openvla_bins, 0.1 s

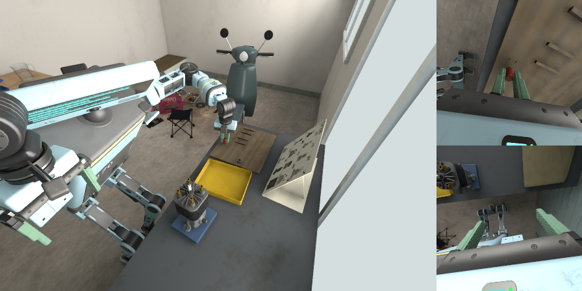R -292 126 392, 0 74 67, -33 64 -70, 110. L 37 -31 1075, 0 74 67, 96 18 -20, 17. Base. Camera 1484, 0 -74 -67

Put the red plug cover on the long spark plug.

128 128 128 128 128 128 255 126 123 115 128 133 132 20 128 128 128
